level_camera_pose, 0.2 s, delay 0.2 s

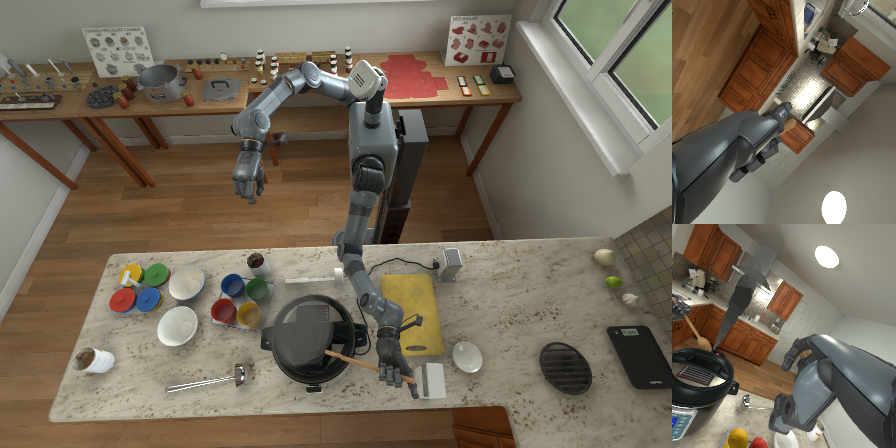R -248 725 519, 1 88 -47, -20 -46 -87, 21, tips 17 20 108, 26 72 109, 6 44 75, -13 40 66. L 128 839 41, -22 -78 -58, -7 -59 81, 0, tips 66 -95 79, 25 -46 57, 6 -44 53, -14 -42 47. Base. Camera 1272, -1 86 51, 100 1 0
R438681380501588453480454413021t500500500i500500500m500500500r500500500 L532710260478422442493441581000t500500500i500500500m500500500r500500500 B500500500

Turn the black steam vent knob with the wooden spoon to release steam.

Rt500501500i500499500 L533710271492422438475442577000t501500500i500498498m500497499r500498499
